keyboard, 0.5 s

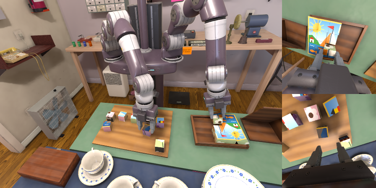R -21 500 420, -2 100 -7, 92 -1 -39, 49. L 310 498 473, 22 98 -3, -97 22 14, 38. Base. Camera 1357, -5 59 80, 100 9 0

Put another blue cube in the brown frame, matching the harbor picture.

R> d46 f18 s40 k4 q11 j2 L> x10
